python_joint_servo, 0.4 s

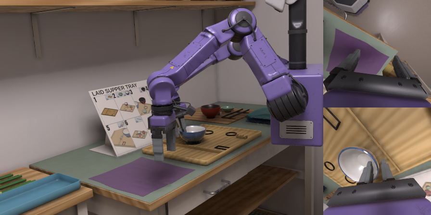R joints 128 -13 30 69 6 -87 112, 524 -17 861, -15 -13 -98, 74 64 -20, 26. L joints 154 -11 -38 112 48 -66 -32, 418 423 923, 0 0 -100, 0 100 0, 94. Torso joints 632. Base. Camera -33 1514 1304, 38 -91 -20, -93 -37 -7
right.servo_j([2.239, -0.219, 0.528, 1.201, 0.102, -1.517, 1.959])
right.gripper.move(0.026)
left.servo_j([2.684, -0.198, -0.671, 1.961, 0.834, -1.154, -0.559])
left.gripper.move(0.094)
torso.move(0.632)
base.move(0.000, 0.000, 0.000)

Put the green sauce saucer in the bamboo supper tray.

right.servo_j([2.286, -0.178, 0.563, 1.206, 0.121, -1.594, 1.978])
left.servo_j([2.686, -0.199, -0.671, 1.962, 0.834, -1.155, -0.559])
